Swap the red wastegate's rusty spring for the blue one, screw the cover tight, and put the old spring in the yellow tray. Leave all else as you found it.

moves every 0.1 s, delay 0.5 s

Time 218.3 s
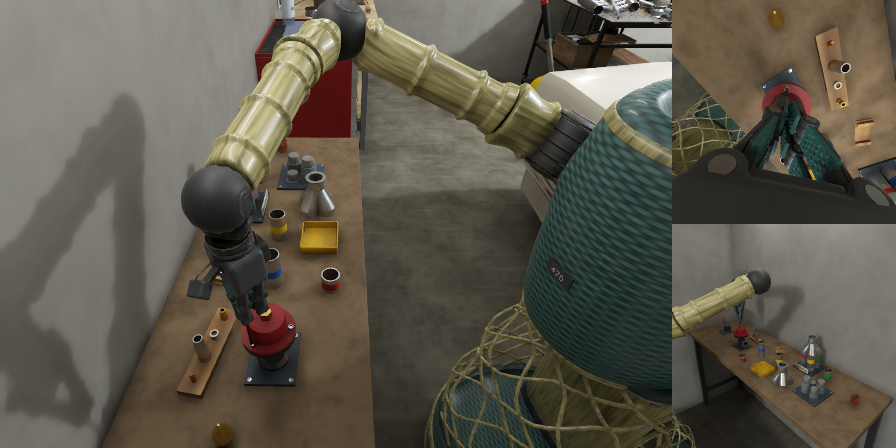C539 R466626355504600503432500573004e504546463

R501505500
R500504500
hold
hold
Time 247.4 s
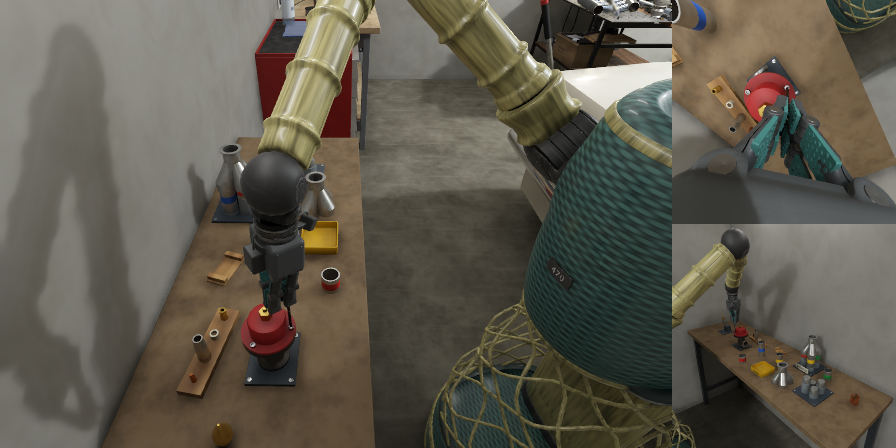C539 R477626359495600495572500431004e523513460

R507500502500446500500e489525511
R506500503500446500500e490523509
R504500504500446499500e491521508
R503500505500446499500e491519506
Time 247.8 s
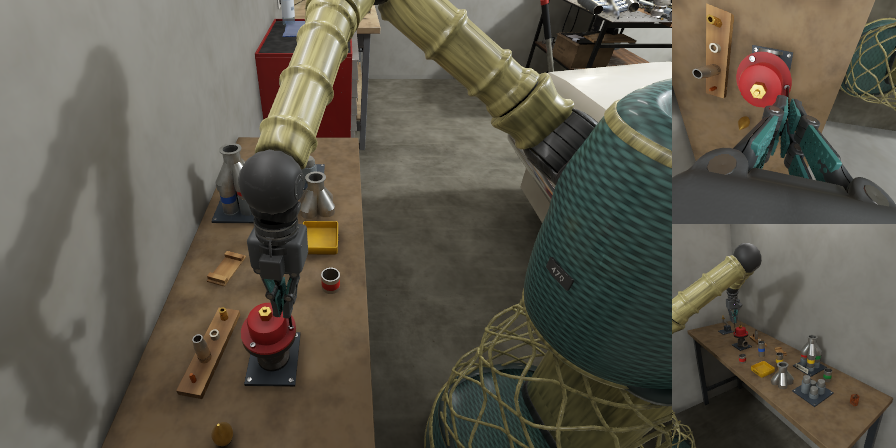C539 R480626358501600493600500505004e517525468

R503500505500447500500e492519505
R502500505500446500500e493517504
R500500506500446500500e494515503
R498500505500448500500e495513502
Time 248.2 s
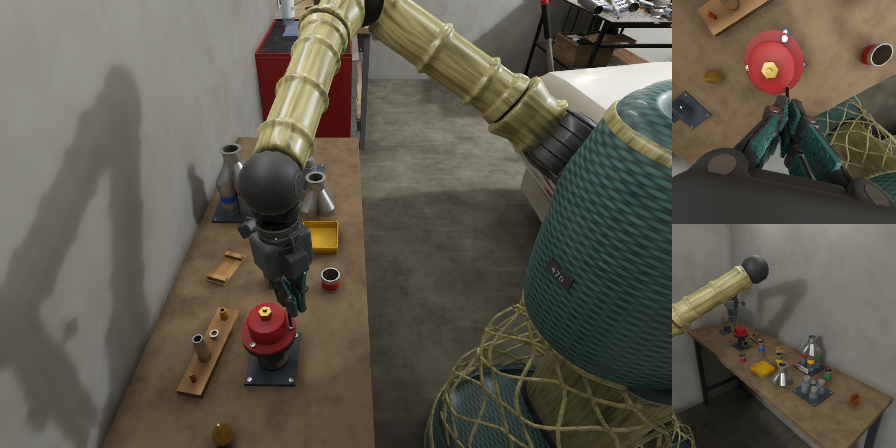C539 R483626359506600495565500576004e512535472

R498500504500453500500e496512502
R498500504500461500500e497509501
R498499503500472500500e498506501
R499500501500484500500
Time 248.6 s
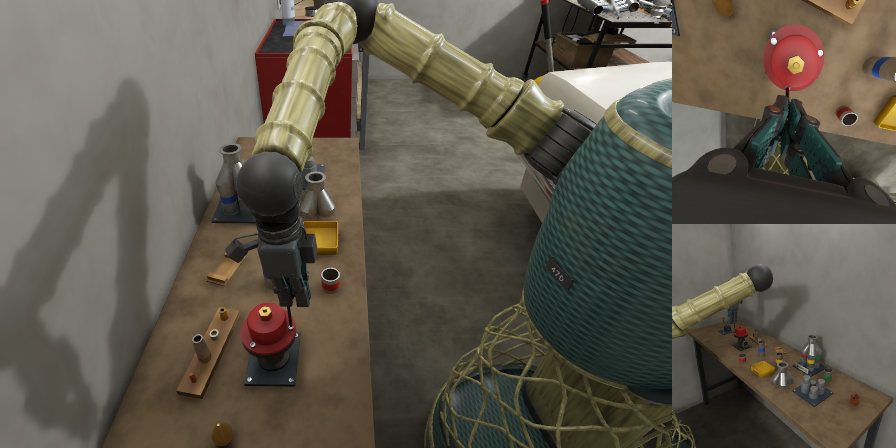C539 R483626362507600501490500599004e509543474

R500500500501493500500
hold
R501500499500500500500
R500500500
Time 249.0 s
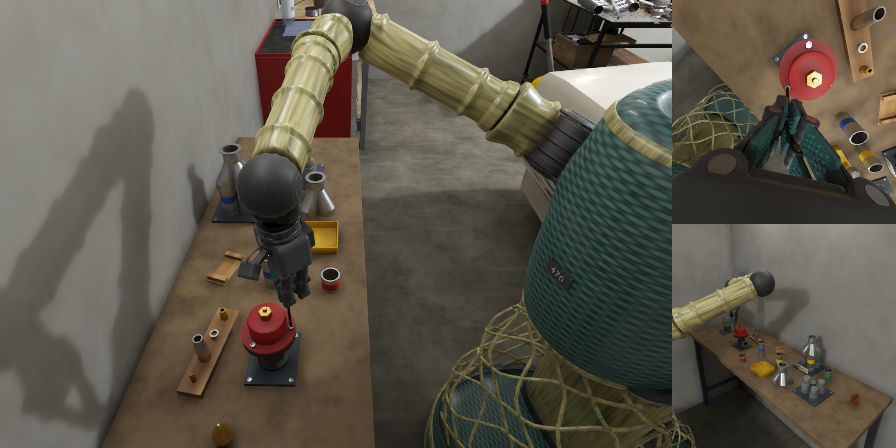C539 R482626364505600505431500573004e508547475

hold
hold
R501501499
R501502500
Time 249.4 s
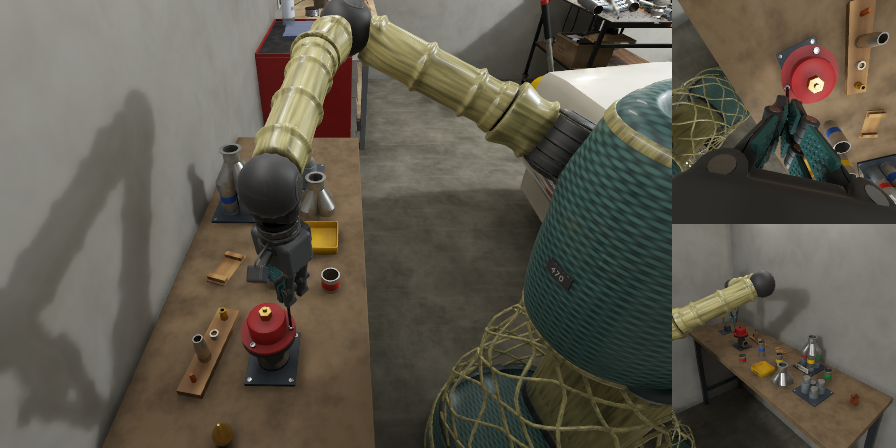C539 R482626364505600506424500566004e508547475

R500504500
R500505500
R500504499
hold
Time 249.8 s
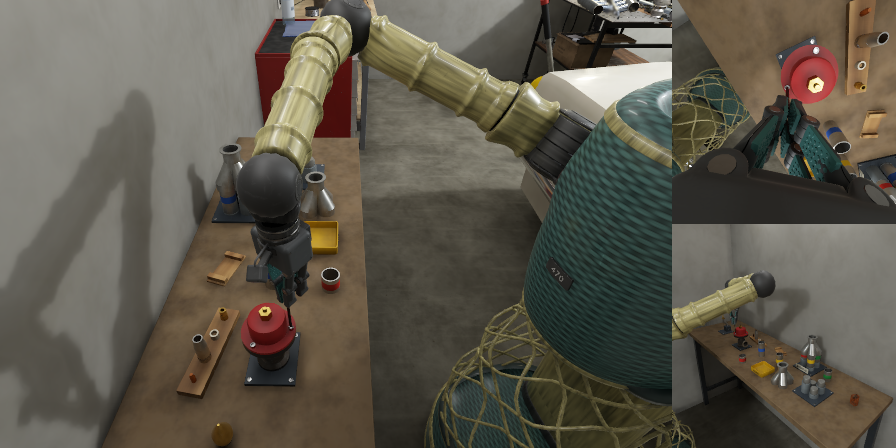C539 R482626364505600506425500566004e508547475

hold
R502500499499513500500
R503501497499528501500e502497501
R503501495499540501500
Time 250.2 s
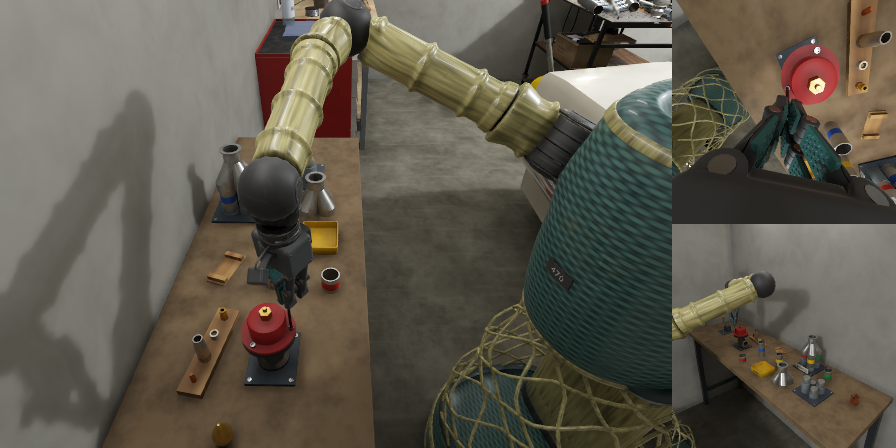C539 R482628364505600506425500566004e507548475

R502501494499547501500e504489498
R501501493499551501500e504488497
R500501493500553501500e505486496
R499501493500553501500e506484495
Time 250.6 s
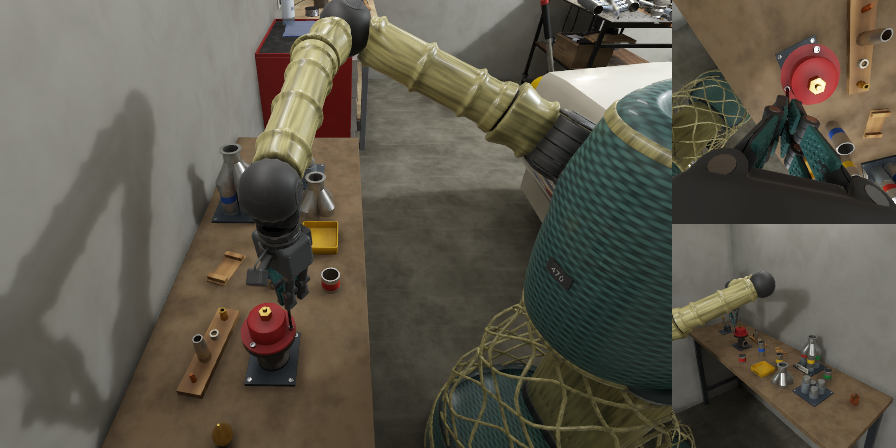C539 R483628364505600505434500575004e508547475

R498501494500553501500e506483495
R497501495500554501500e507482494
R496501495500553501500e508481492
R495501496500553501500e508480489
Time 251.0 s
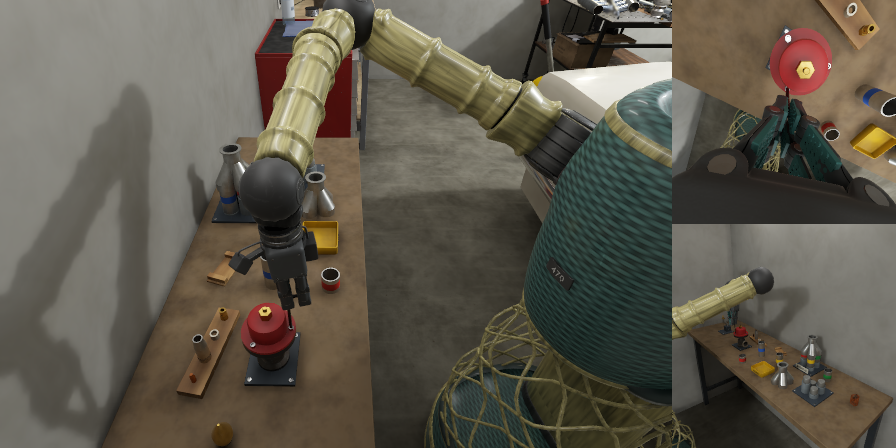C539 R483628362506600500500500600004e510541473

R494501497500554500500e509477488
R494502499500553500500e510476487
R494502500501554501500e511476485
R494502501501553501500e512475482
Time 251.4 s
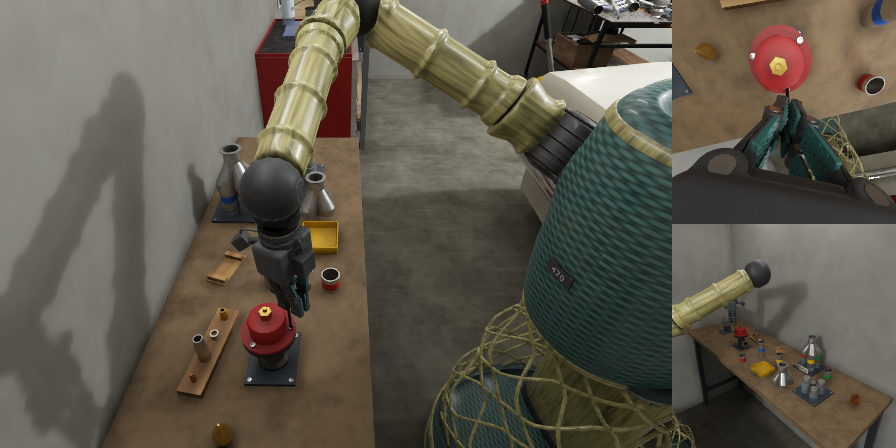C539 R482628359505600496572500569004e513534471

R494502503501554500500e514473480
R495502504501556500500e515471477
R496502505501556500500e517471474
R497502506502555500500e518471471
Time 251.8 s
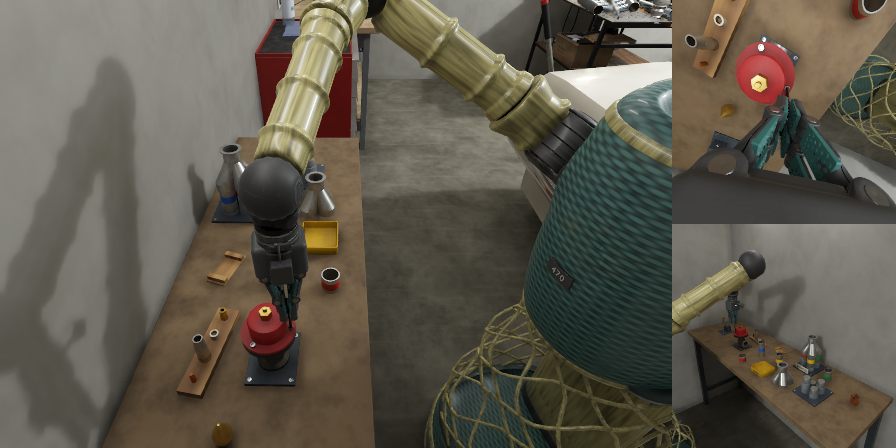C539 R480628358500600493600500496004e517523465

R499502507502556500500e519471468
R500502508501558500500e521471465
R501502507501552500500e519475466
R502502505501540499500e515482471
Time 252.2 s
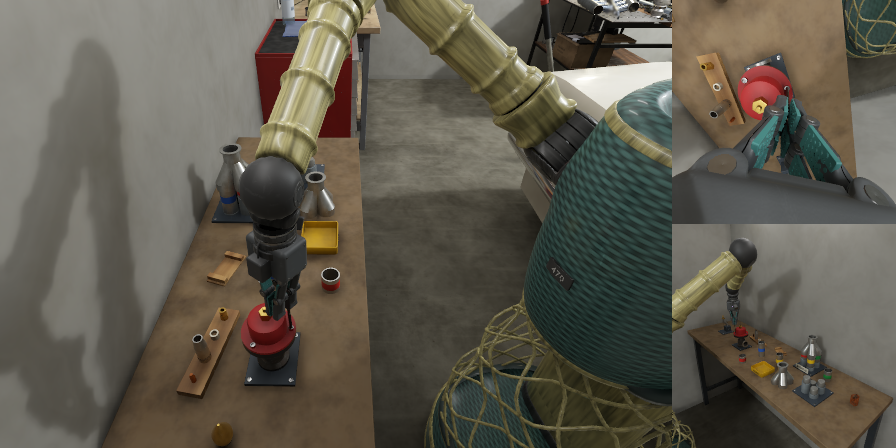C539 R477628359495600495565499424004e524511457

R502500503502525500500e511488480
R502496502502511501500
R501494500501496501500
R499494498501482500500
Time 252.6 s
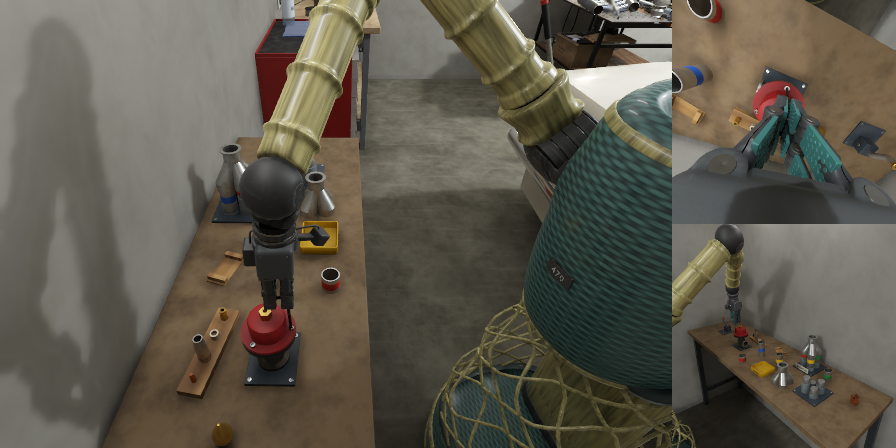C539 R476628362494600499485498401004e532500444

R499497496500467500500
R499500493500454499500e481522530
R500500493500446499500e477528535
R502500494499443500500e478530534
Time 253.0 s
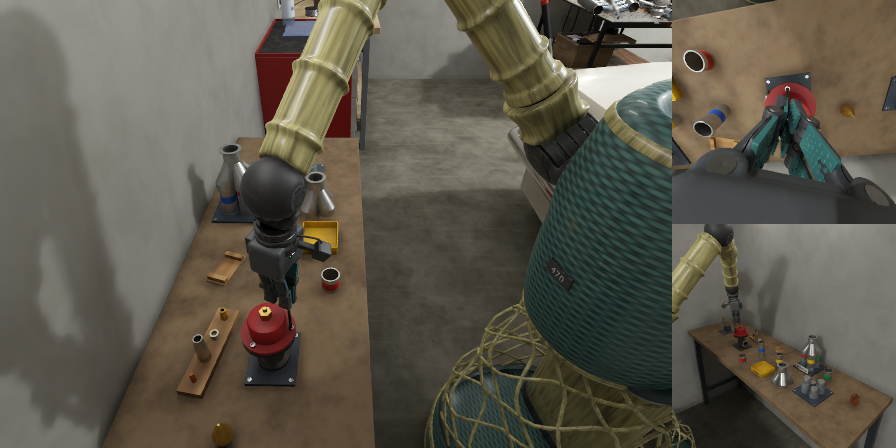C539 R477627363494600502456499410004e535496440

R503500494499443500500e480530531
R505500494500445500500e481531527
R505500495500446500500e483530523
R506500496500446499500e485529520
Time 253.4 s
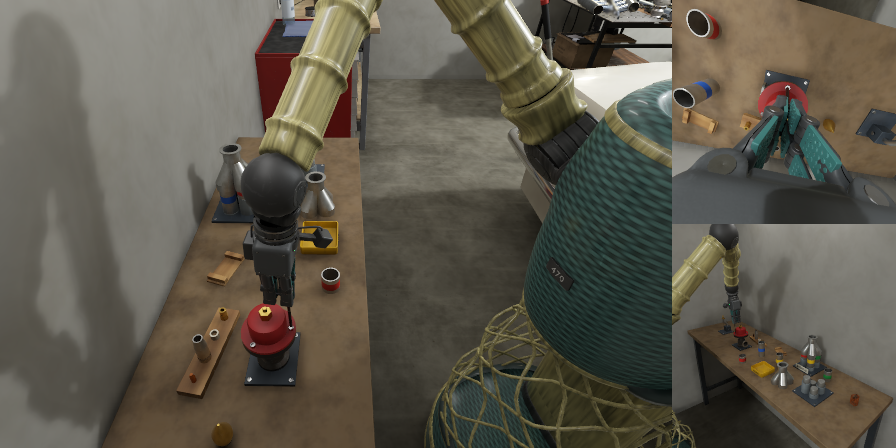C539 R476626361493600500510500401004e528505451

R506500498500446499500e486528518
R506500499500445500500e487527516
R506500500500445500500e488526514
R507500501500447499500e489524510
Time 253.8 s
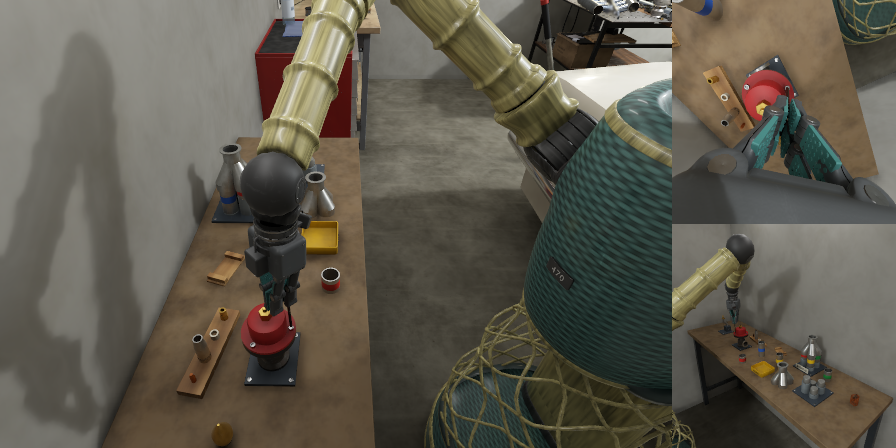C539 R478626359496600495581500442004e520517463

R506500502500448499500e491521509
R504500503500453500500e493518507
R503500503500459500500e494515506
R503500502500471500500
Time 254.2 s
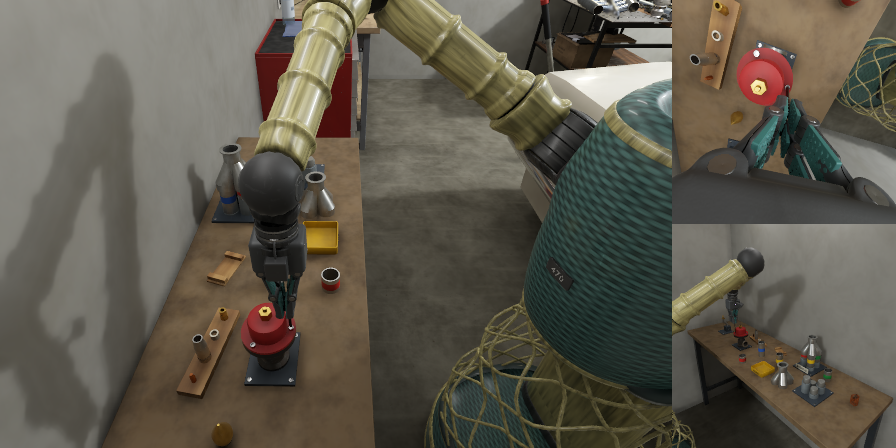C539 R480626358501600493598500520004e515529470

R502500501500483500500
R501500500500492500500
hold
hold
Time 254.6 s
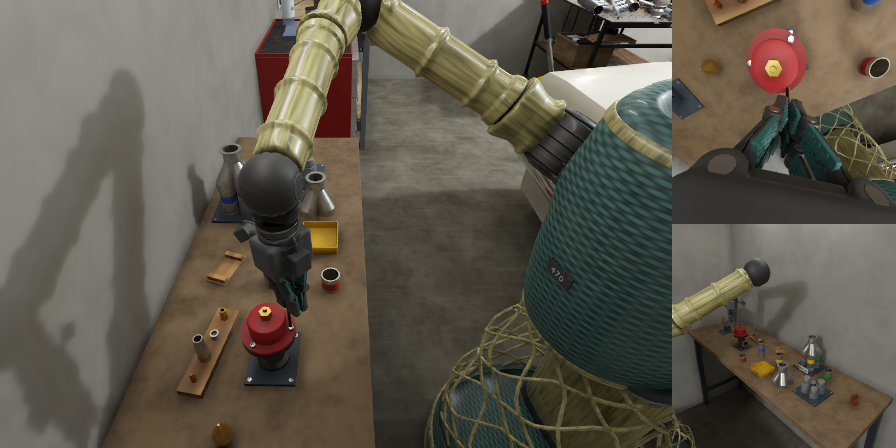C539 R483626360505600496559500581004e511537473

R500500500
R501502500
R501504500
R500505500500500501500
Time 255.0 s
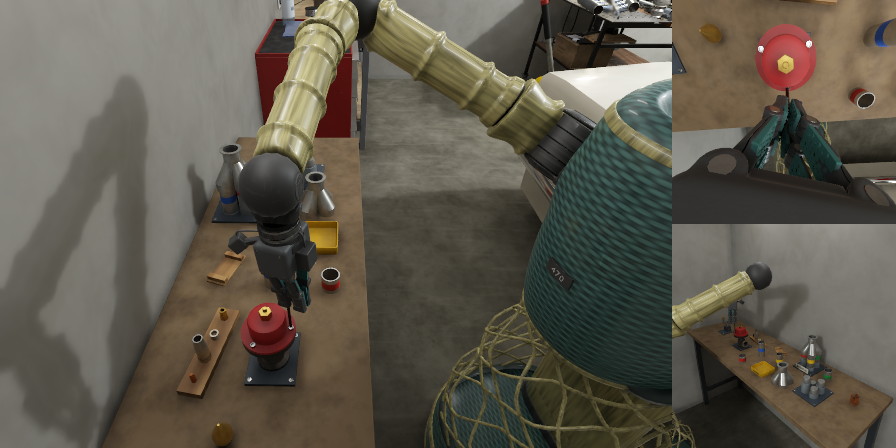C539 R483626360506600497539500592004e511538473

R500504500
hold
hold
R499501499500511500500
R499501497500522500500e502495497
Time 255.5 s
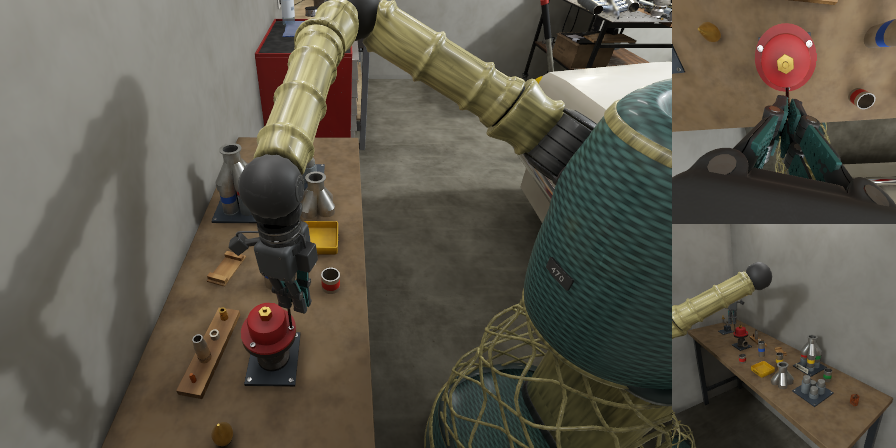C539 R483628360506600497539500592004e511539473

R498501496501533500500
R497501496500542500500e505486493
R496501497500546500500e506484493
R496501497500545501500e507483491
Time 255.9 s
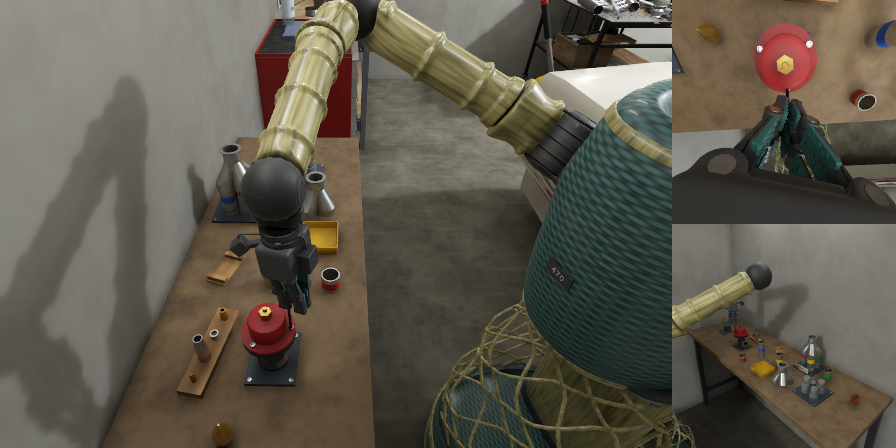C539 R483628360505600497541500591004e511538473

R496501498501537500500e506485491
R497501499501527500500e504488492
R498501500501516500500
hold
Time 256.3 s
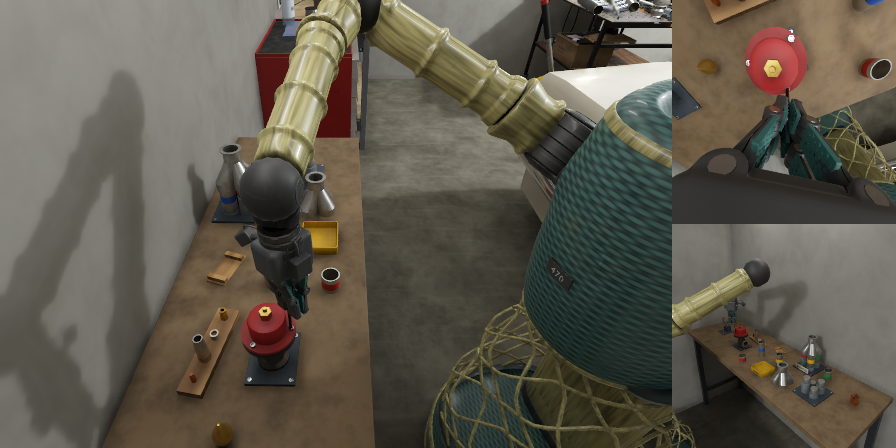C539 R482628359504600495576500565004e512535471

R500501500
hold
R500501500501504500500
R498501500501514500500
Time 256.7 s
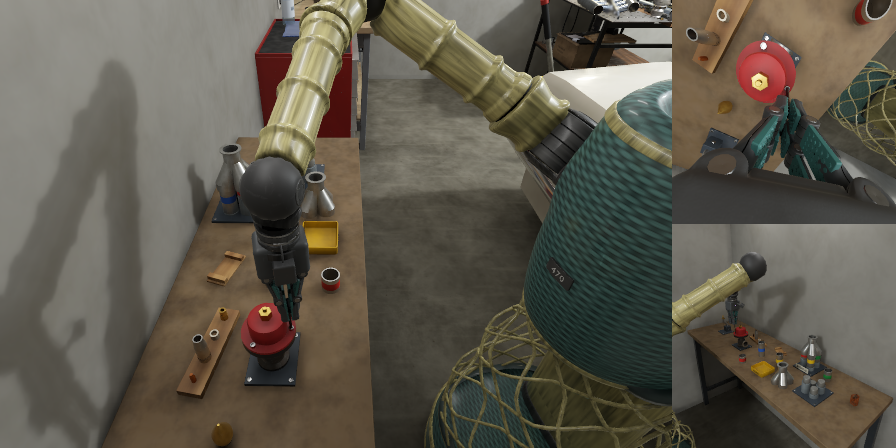C539 R480628358501600493599500516004e515528468

R497501500501522499500
R498501500501517499500
hold
hold
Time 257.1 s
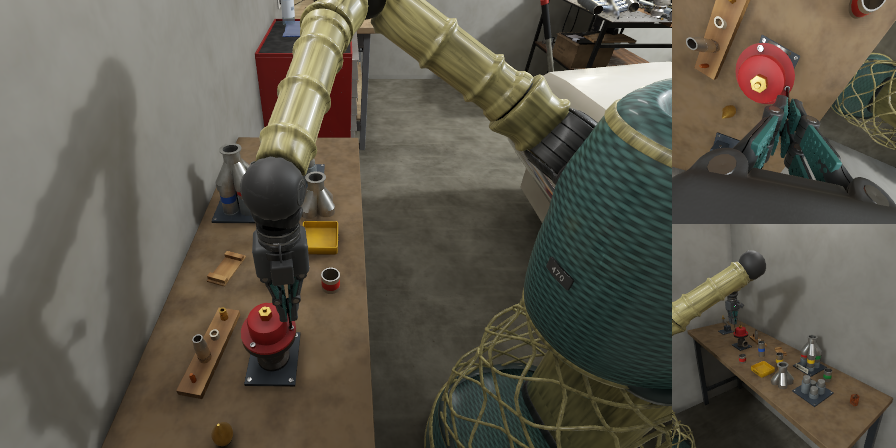C539 R480628358500600493599501513004e515527468

R499501500501514500500e501497496
R497501501501524500500
R498501501501518499500
hold
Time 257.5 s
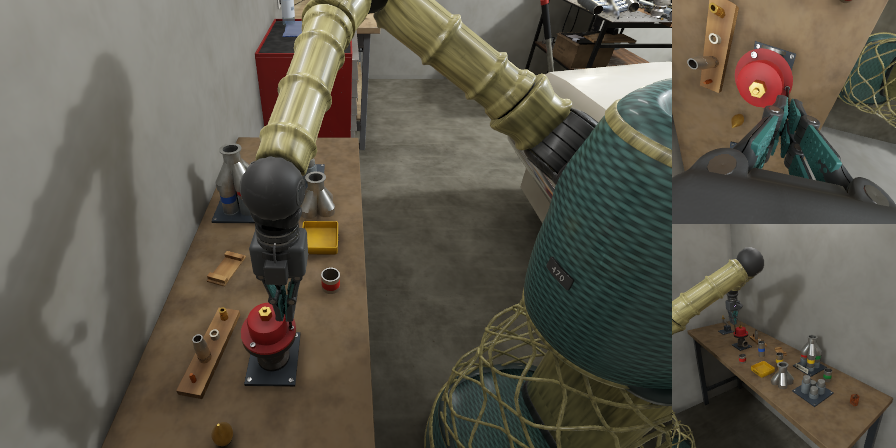C539 R480628358499600493600500493004e516524466

R500501500501504499500
hold
hold
R500501500501497499500
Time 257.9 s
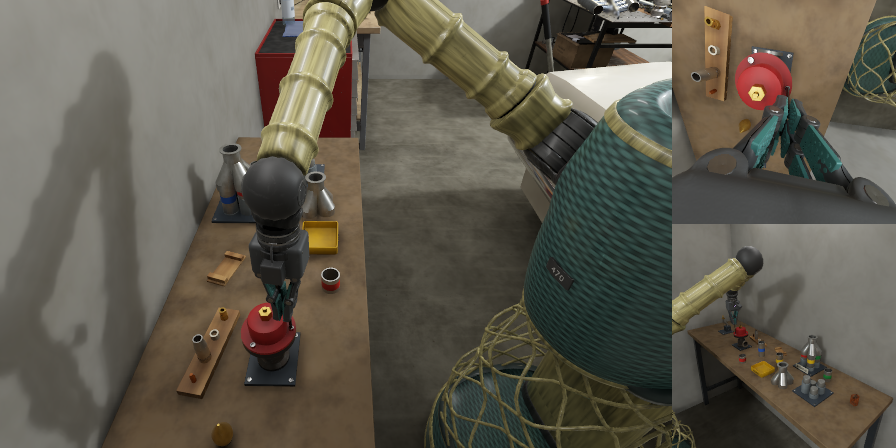C539 R479628358498600493597501475005e518523465

R501501500501492499510
R501501500501494499508
hold
R500499499
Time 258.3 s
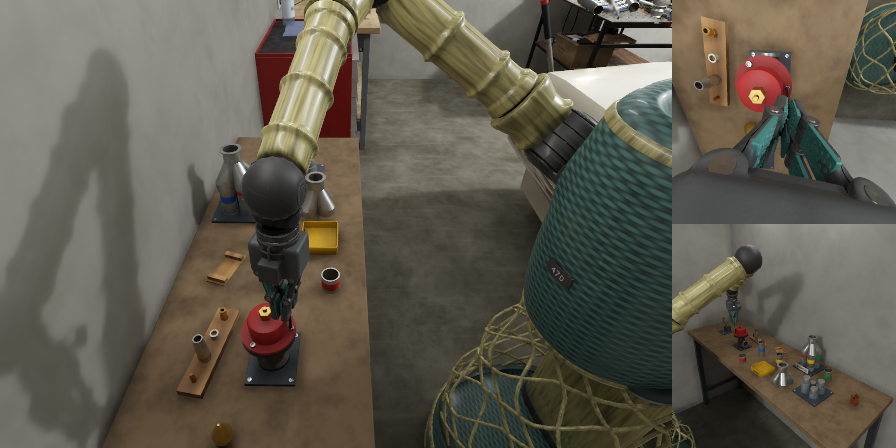C539 R479628358497600493596501472005e518522465

R500498499500500500518
R500494500
R501487500500500500517
R503478499499501501500
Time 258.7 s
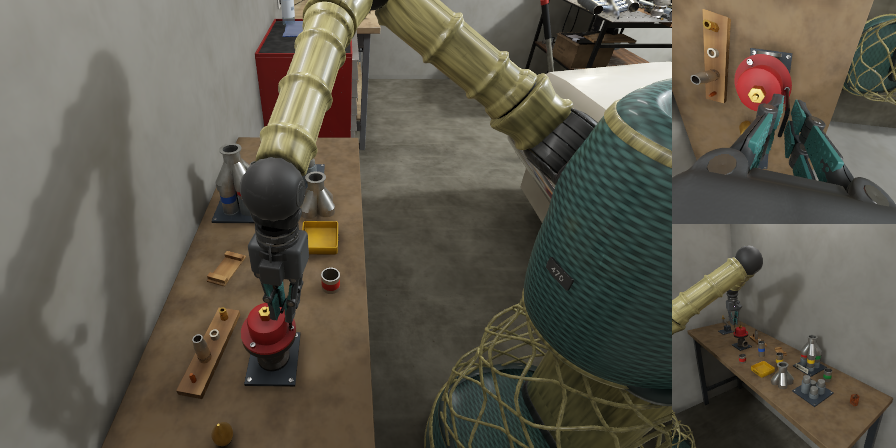C539 R479628359499600494598500480014e517523465

R505472499498504503500e513487508
R511481498495512510500e520479509
R516493498491520516500e528468505
R517500498490522518500e531462496
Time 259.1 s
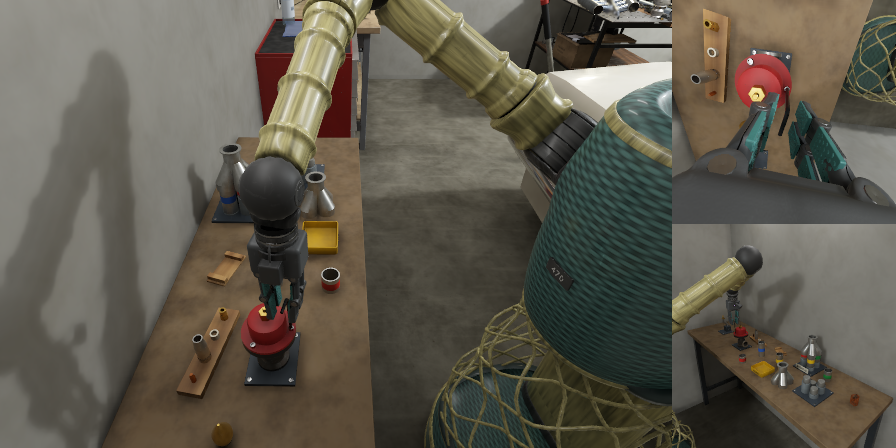C539 R479627358499600494598500480034e518522466

R514502497491520516500e528464486
R511504497491518514500e530462474
R509504499492518514500e530463467
R510503500492518514500e515480477
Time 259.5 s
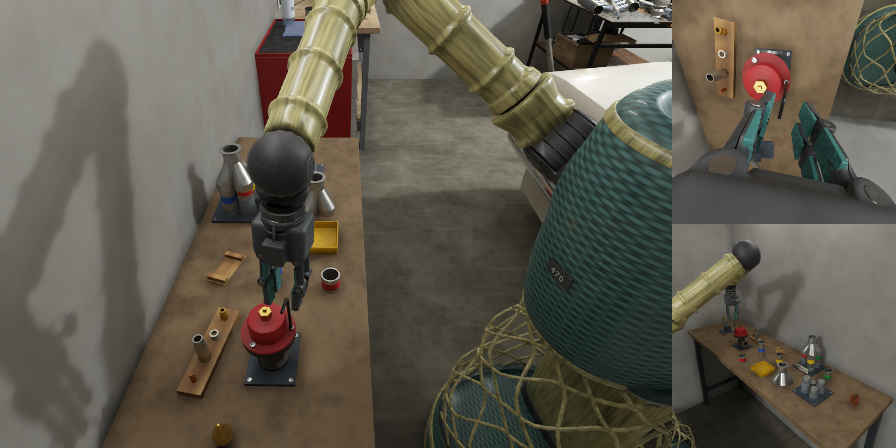C539 R482618358488599489594508468034e526513469

R509503499492517513500e495502492
R507504500492517513500e481516499
R507505500491519515500e471525497
R508506498489522518500e471523480
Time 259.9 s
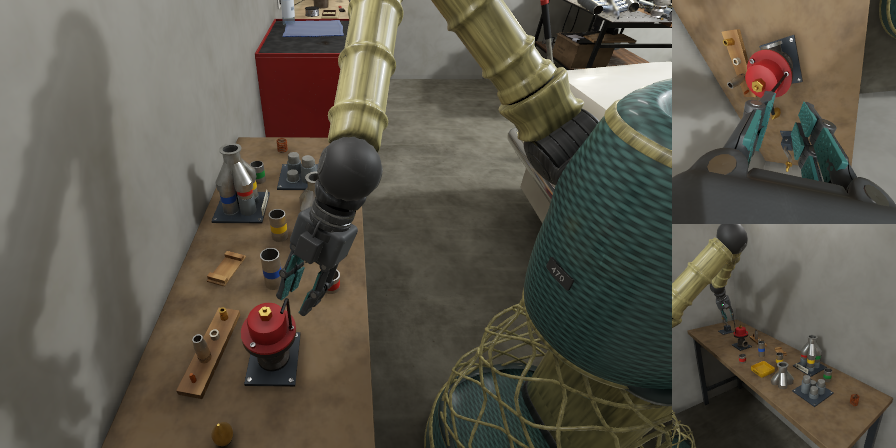C539 R488619357461590484576522440034e539496458

R507509498488524520500e476515457
R503513499488527521500e477514437
R499517501487530523500e474522424
R495520502488527522500
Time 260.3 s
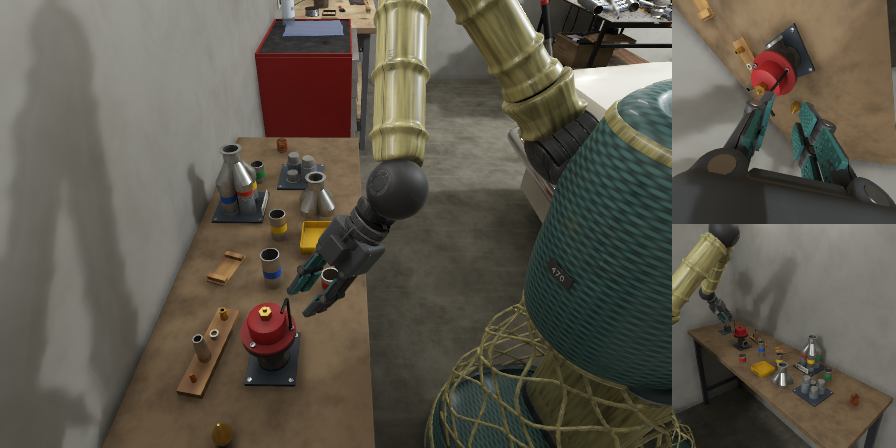C539 R492621357439578487552528419034e533501456

R492521502491519517500
R492517503494512510500
R496510502497507505500
R499504501
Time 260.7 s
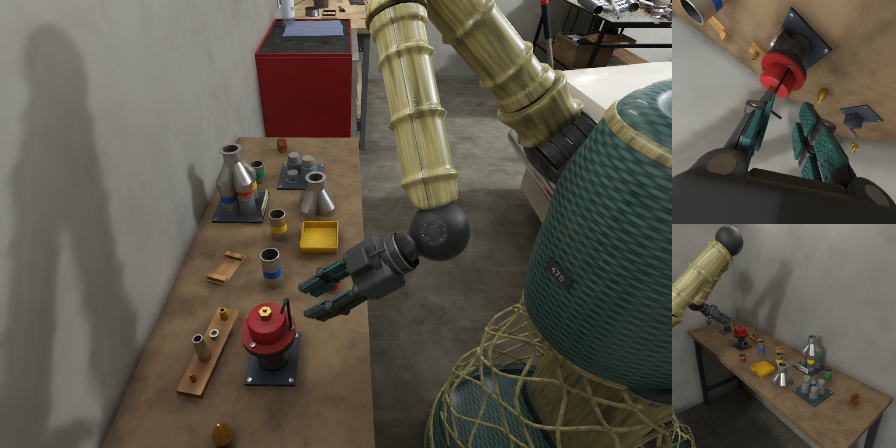C539 R494625357417556503511521403034e522509433

R500502500500501501500
hold
hold
hold
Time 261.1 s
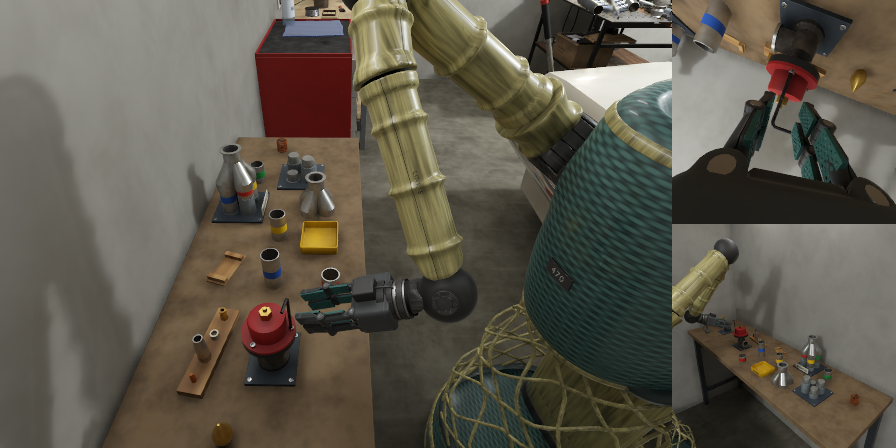C539 R491633358410539520482508402034e516518417

hold
R492503505497497500489
R485506510494494501488
R484507510494494500500
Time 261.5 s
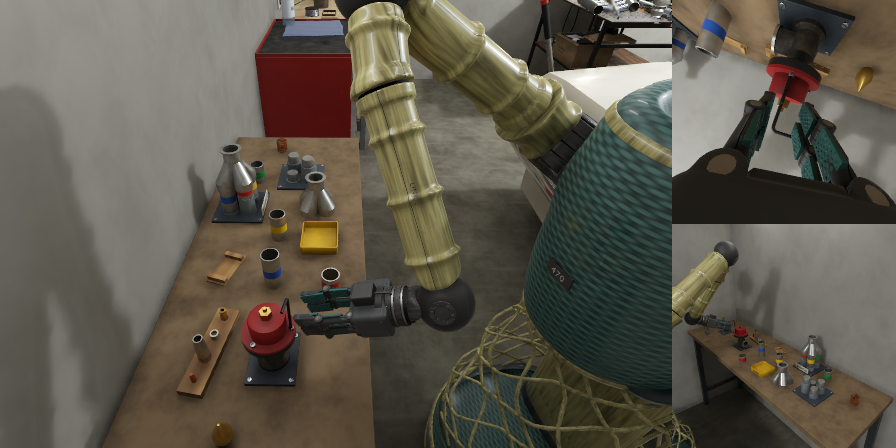C539 R491634358410537521480507402034e516519416

R486506505497497500500
R492503500
hold
hold
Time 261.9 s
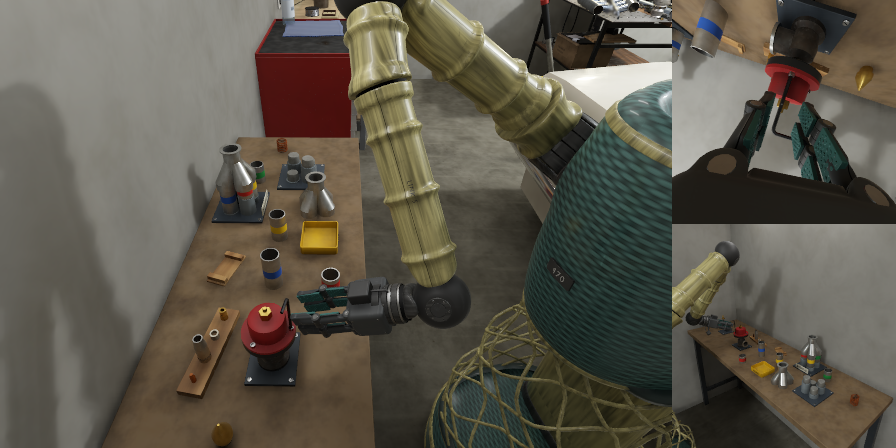C539 R487635360409537516484503401022e515519421

R501500501500500500478
hold
hold
hold
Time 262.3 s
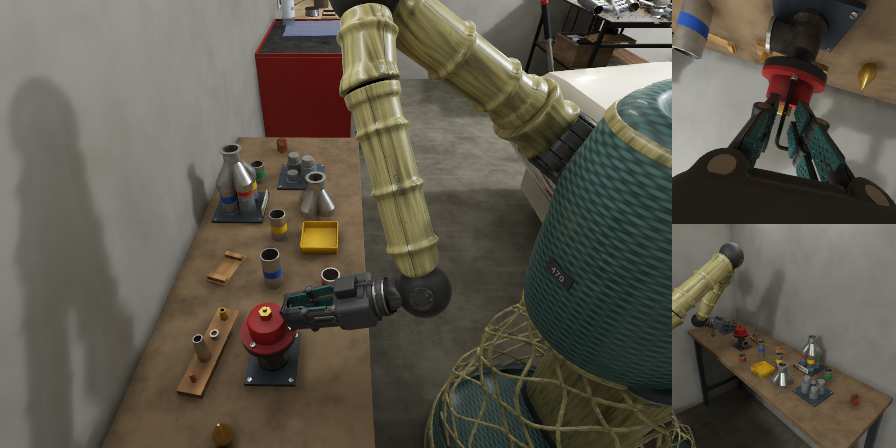C539 R483637361408537512487501401022e514520424

hold
hold
hold
hold
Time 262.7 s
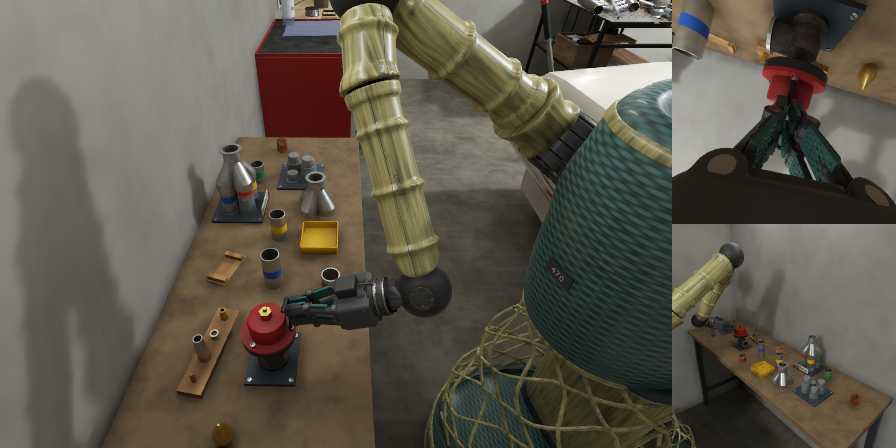C539 R484637361408537512487501401005e514521424

R500497500
R500494500
R500491500
R501487500
R503476501502498498500
R502467505504496494500e521473535
R489474519507492489500
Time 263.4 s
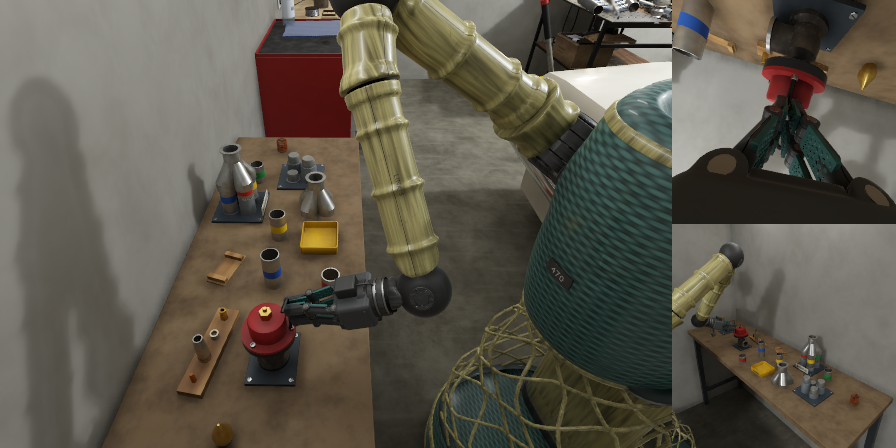C539 R484636361408538512487501401005e514520425

R472490534509488484500
R462504541511486480500
R462511540513485479500
R467512535514484479500e520492539
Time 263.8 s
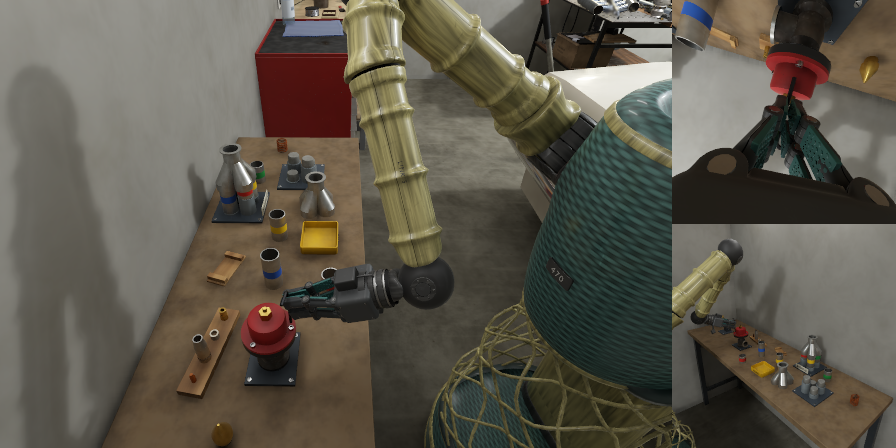C539 R484628362409540511489503401005e520512433

R470512531513485479500e520487519
R473510528512486481500e514489507
R476509525511488483500e508493500
R478508523510489484500e504493492
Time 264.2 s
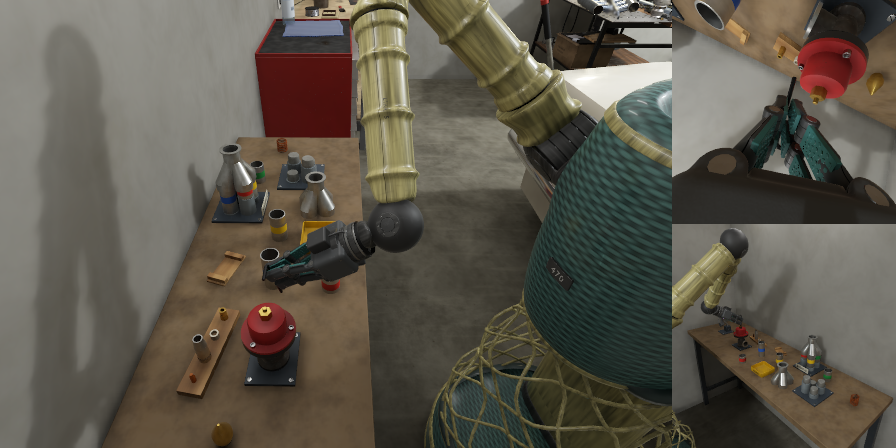C539 R472625376420560503509518402005e529507463

R479508522510489485500e497502497
R478508522510488485500e488515509
R478510524510488484500e482525517
R476510526511487483500e478530516
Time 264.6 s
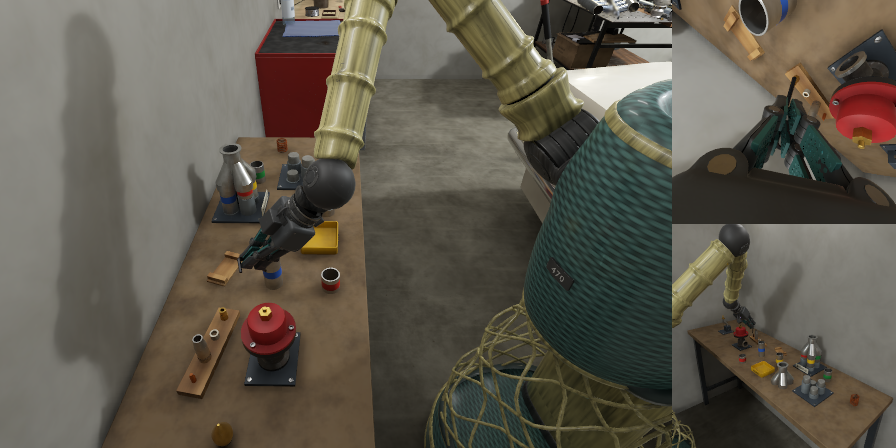C539 R459631390441581500537528412005e535503468

R472511530513485480500e474535511
R468514533514484478500e470538501
R466520535514483478500e467540491
R466528535514483479500e465542481
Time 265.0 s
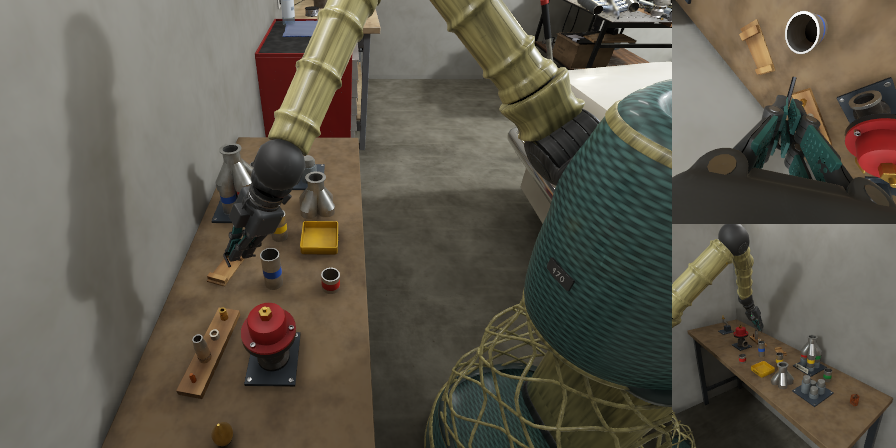C539 R450634400461592505558528424005e531508471

R473538528513485481500e465543474
R483544518511487484500e469540471
R492539509508491490500e478531477
R498529502505495496500
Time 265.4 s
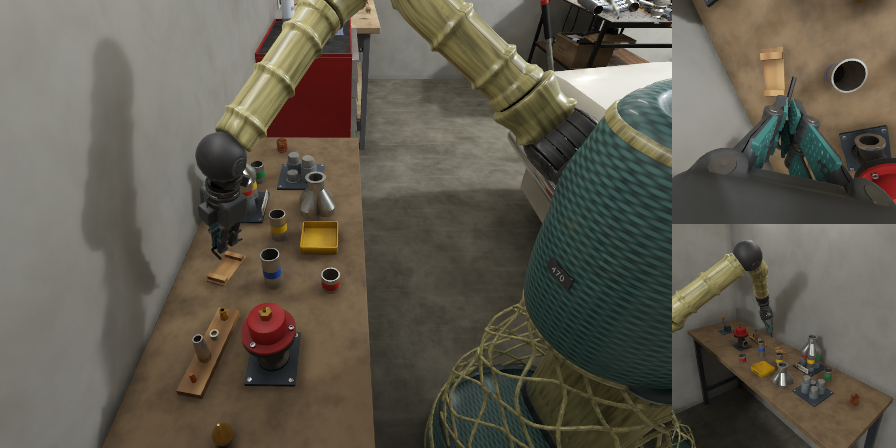C539 R437640414489598516581518444005e518525473

R501516500
R501507499500499500500
hold
hold
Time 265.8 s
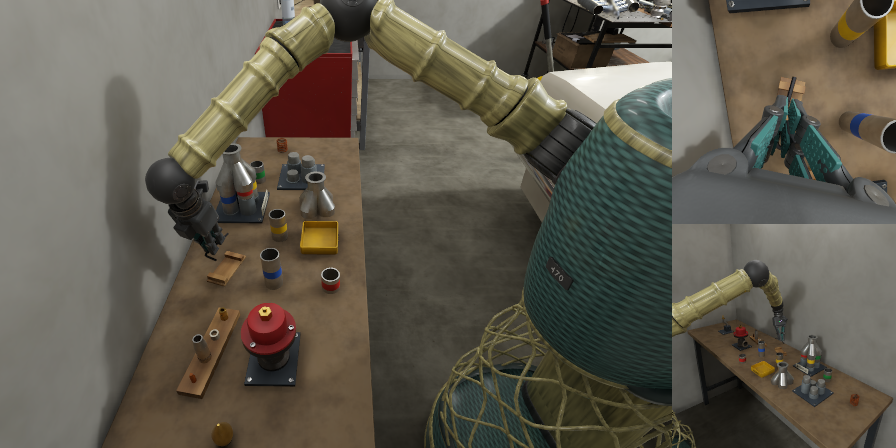C539 R427655425510595531592503462005e508539465

hold
hold
hold
R500506499
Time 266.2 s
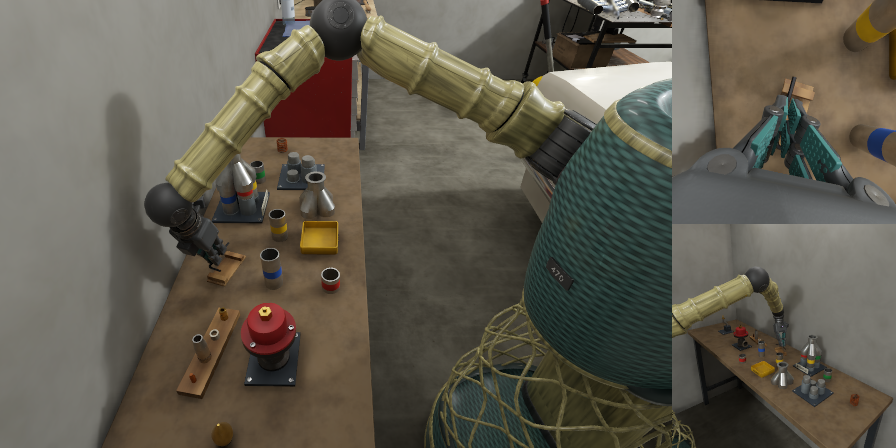C539 R427663425513593535594500466005e504545460

R500512499
R500513500
R500508500
R501505500
R501503499
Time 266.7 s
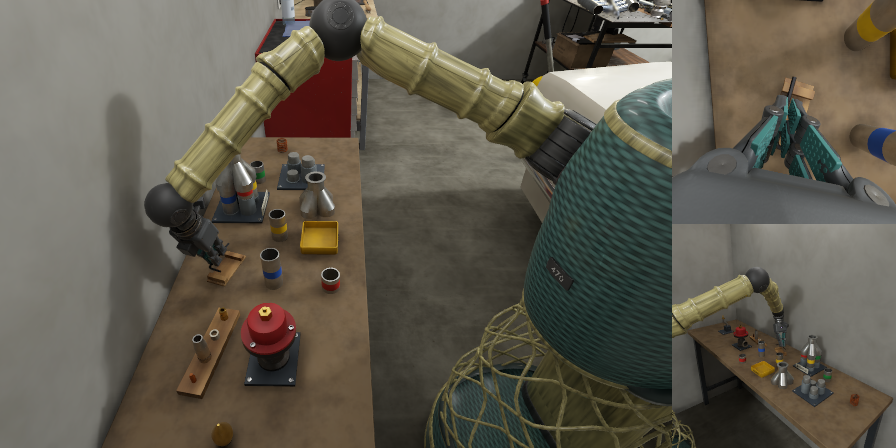C539 R427664425512593535594500466005e504545460

R500502499
hold
R500500500501501500500
hold
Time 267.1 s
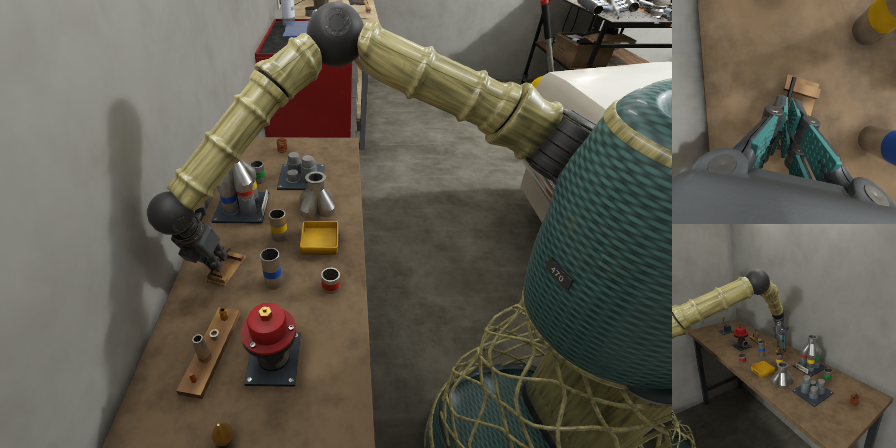C539 R427669425512593535594500466005e503547459

hold
R501500500500500500510
R501500500500500500508
hold
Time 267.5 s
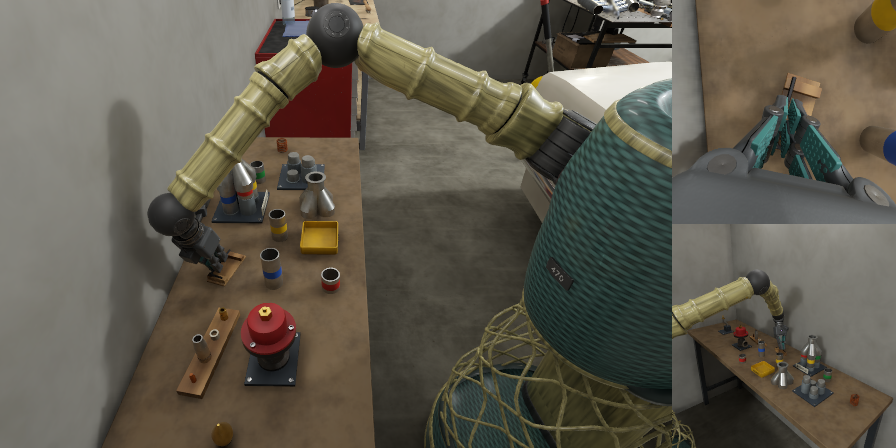C539 R427669425513593535594500466005e502548459

hold
R500498500500500500510
R500493500
R500485500e504493505
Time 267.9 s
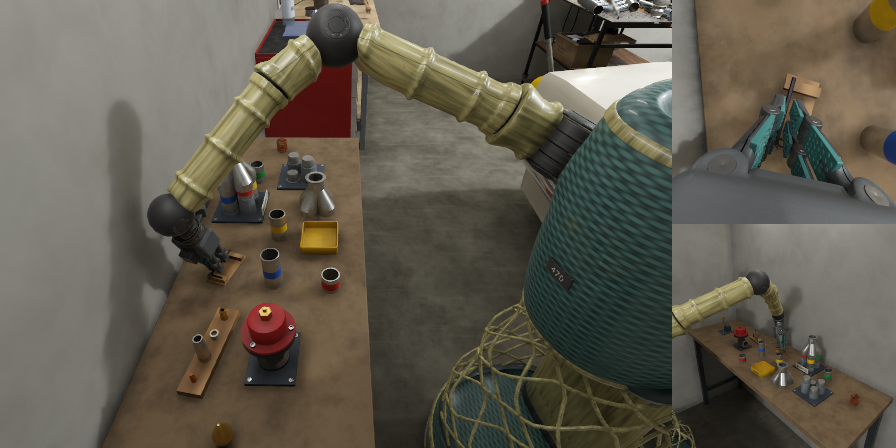C539 R427669425513593535594500466015e502548459

R500472499500499500500e507486505
R500459500e511479506
R500448499501499500500e513475506
R501443500501498500500e515473506
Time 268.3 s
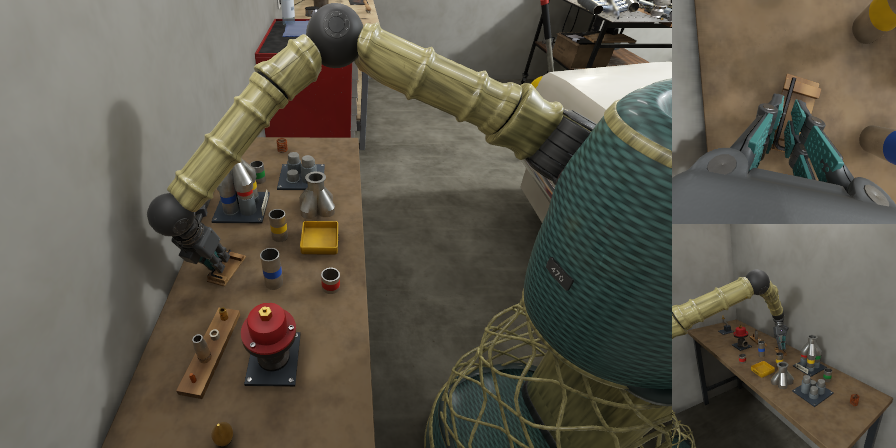C539 R427668425513593535594500466024e503547459

R500441500501498500500e516472505
R500442501501498500500e516474504
R501442507501498500500e517475507
R503446515501498499503e518477512
